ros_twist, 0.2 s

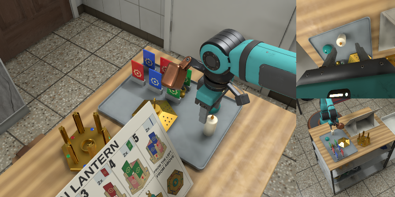R 579 75 924, 0 0 -100, -27 96 0, 58. Base. Camera 259 492 1581, 54 -35 -77, -56 -83 -2

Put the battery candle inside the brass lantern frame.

twist: {linear: {x: -0.007, y: -0.048, z: -0.001}, angular: {x: 0.00, y: 0.00, z: 0.00}}
gripper: {position: 0.058}
cmd_vel: {linear: {x: 0.000, y: 0.000}, angular: {z: 0.00}}
